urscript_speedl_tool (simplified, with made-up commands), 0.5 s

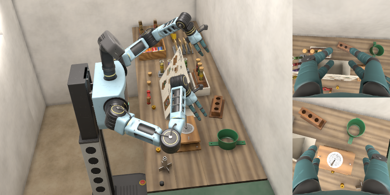R 173 1144 1397, 41 90 15, 31 1 -95, 112, tips 19 -66 131, 19 66 131, -19 66 131, -19 -66 131. L 245 972 1705, 50 87 6, 11 0 -99, 39, tips 19 27 131, 19 -28 131, -19 -27 131, -19 27 131. Base. Camera 2175, -5 60 80, 100 8 0

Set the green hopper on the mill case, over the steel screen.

right: speedl(in_tool([0.090, 0.074, 0.141, -0.27, -0.09, 0.62]), a=5)
right: rq_move(0)
right: set_thumb([0.000, 0.000, 0.000])
right: set_index([0.000, 0.000, 0.000])
right: set_middle([0.000, 0.000, 0.000])
right: set_ring([0.000, 0.000, 0.000])
left: speedl(in_tool([0.000, 0.000, 0.000, 0.00, 0.00, 0.00]), a=5)
left: rq_move(167)
left: set_thumb([0.000, 0.000, 0.000])
left: set_index([0.000, 0.000, 0.000])
left: set_middle([0.000, 0.000, 0.000])
left: set_ring([0.000, 0.000, 0.000])
set_base([0.000, 0.000, 0.000])
